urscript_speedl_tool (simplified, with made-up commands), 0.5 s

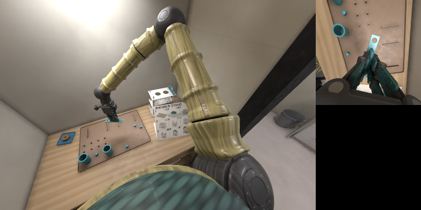R -324 595 497, -1 100 0, -1 0 100, 7. Base. Head -36 43. Camera 828, 0 68 73, 100 0 0

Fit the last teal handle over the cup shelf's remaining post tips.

speedl(in_tool([-0.192, 0.210, -0.077, 0.00, 0.01, 1.13]), a=5)
rq_move(255)
set_base([0.000, 0.000, 0.000])
set_head([0.00, 0.00])
